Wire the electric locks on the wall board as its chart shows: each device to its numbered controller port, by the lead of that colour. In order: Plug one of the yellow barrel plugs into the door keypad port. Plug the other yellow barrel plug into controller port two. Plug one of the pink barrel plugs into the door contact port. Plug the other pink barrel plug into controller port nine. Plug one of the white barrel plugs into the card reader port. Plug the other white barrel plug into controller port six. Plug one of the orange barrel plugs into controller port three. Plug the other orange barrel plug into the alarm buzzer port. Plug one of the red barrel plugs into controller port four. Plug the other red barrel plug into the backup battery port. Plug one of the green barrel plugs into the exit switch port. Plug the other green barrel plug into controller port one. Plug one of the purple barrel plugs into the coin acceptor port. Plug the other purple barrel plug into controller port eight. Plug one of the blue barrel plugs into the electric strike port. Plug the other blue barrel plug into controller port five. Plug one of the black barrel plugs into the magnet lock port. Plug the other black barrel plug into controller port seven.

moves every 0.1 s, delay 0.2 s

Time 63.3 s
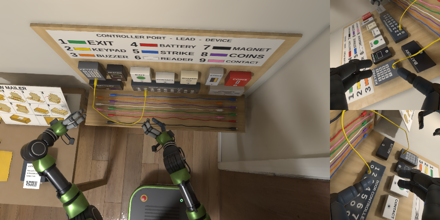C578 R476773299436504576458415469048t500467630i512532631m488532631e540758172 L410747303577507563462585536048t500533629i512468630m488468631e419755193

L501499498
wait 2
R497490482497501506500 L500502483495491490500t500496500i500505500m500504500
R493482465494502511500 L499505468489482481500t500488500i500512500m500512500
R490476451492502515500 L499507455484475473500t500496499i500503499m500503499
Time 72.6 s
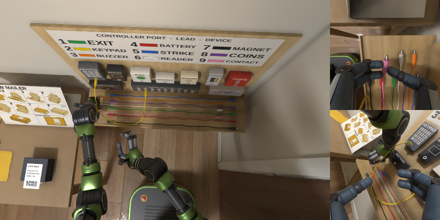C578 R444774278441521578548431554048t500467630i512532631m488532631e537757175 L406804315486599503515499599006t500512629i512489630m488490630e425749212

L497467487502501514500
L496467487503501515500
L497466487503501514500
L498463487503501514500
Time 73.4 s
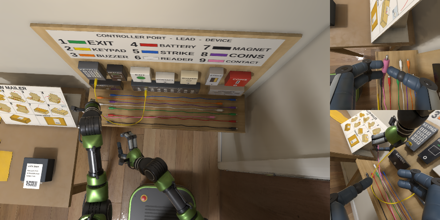C578 R444774278441521578548431554048t500467630i512532631m488532631e536757175 L403778307454588511519498598006t500512629i512489630m488490630e430754201

L501450492506500511500
L501450492506499511500
L501450492506500511500
L501450491506499511500
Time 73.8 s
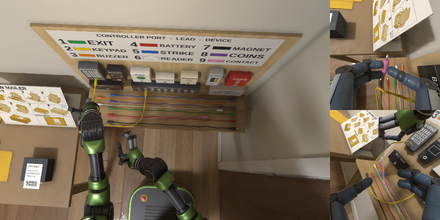C578 R444774278441521578548431554048t500467630i512532631m488532631e536757175 L403761305444581517519493598006t500512629i512489630m488490630e431754200

L501449491506499511500
L501449491506499511500
L501450492506500511500
L501450492506500511500
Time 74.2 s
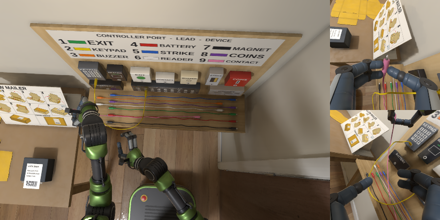C578 R444774278441521578548431554048t500467630i512532631m488532631e536757175 L402746303435573521519489597006t500512629i512489630m488490630e432754200

L501450492506500511500
L501450491506499511500
L501459492505499509500
L500474495
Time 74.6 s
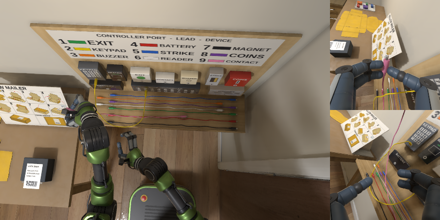C578 R444774278441521578548431554048t500467630i512532631m488532631e536757175 L402727300426561527521484596006t500512629i512489630m488490630e434753204

L500488497502500503500
hold
hold
hold
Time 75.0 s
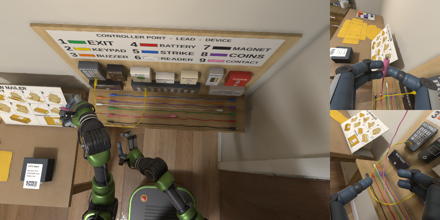C578 R444774278441521578548431554048t500467630i512532631m488532631e536757175 L402721299423557528522482596006t500512629i512489630m488490630e435752205

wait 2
R490489507498499503500
R479478514497499506500
R471469521496498508500
R468467522495498508500
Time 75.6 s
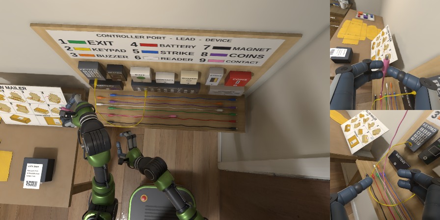C578 R442772279440521578549432555048t500467630i512532631m488532631e536757176 L402721299422556528522482596006t500512629i512489630m488490630e435752205

R468466523495498509500
R468466523495498509500
R468469524495498508500
R469474525496498507500
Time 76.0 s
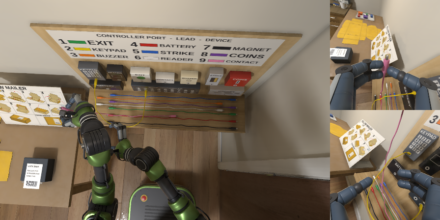C578 R432761287437519575554441560048t500467630i512532631m488532631e528755186 L402721299422556528522482596006t500512629i512489630m488490630e435752205

R470484527
R471493529
R472499530
R472502530 L501500499500500499500
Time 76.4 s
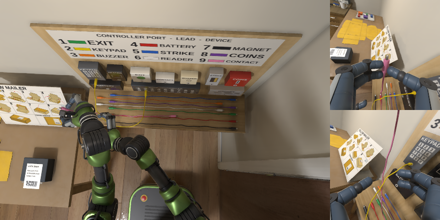C578 R421754296434518573557447563048t500467630i512532631m488532631e520750197 L402721299422556528522482596006t500512629i512489630m488490630e435752205

R473503530 L500504499498503494500
R476502529 L499508499497505487500
R490500520504501496500 L498511498496508483500
R505496509508501491500 L497512498495509481500
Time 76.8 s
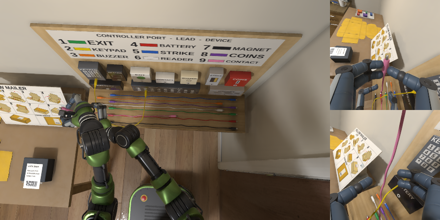C578 R411755307434517573557447563048t500467630i512532631m488532631e511744207 L402722299425559529523483596006t500512629i512489630m488490630e434752205

R517495501512501487500 L498512498495509480500
R523493498513502485500 L498512498495509480500
R524494498513502485500 L498513498495509480500
R524493498513502485500 L497514498495509480500
